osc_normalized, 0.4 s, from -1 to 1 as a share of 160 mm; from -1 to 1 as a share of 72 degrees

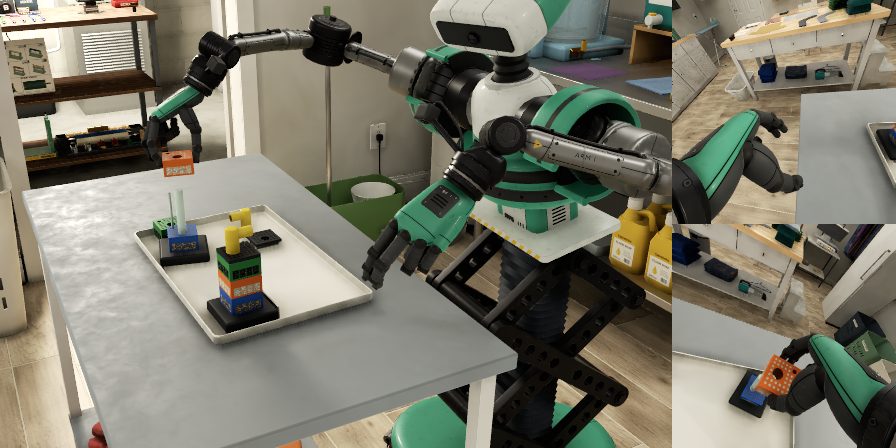R 663 -236 202, 3 20 -98, 99 -17 0, 50, tips 15 11 124, 23 76 125, 6 76 125, -10 43 56, -22 42 51. L 510 346 209, 19 -36 -91, -89 -45 -1, 71, tips 15 -3 124, 24 -90 125, 6 -90 125, -10 -41 66, -21 -39 60. Base. Camera 962 1161 685, -38 -83 -41, -91 42 -1

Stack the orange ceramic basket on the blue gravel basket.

[0.025, -0.049, -0.080, 0.005, 0.002, 0.023, 0.26, 0.000, 0.000, 0.000, 0.000, 0.000, 0.000, 0.000, 0.000, 0.000, 0.000, 0.000, 0.000, 0.000, 0.000, 0.000, 0.000, 0.000, 0.000, 0.000, 0.000, 0.000, -0.49, 0.000, 0.000, 0.000, 0.000, 0.000, 0.000, 0.000, 0.000, 0.000, 0.000, 0.000, 0.000, 0.000, 0.000, 0.000, 0.000, 0.000, 0.000]
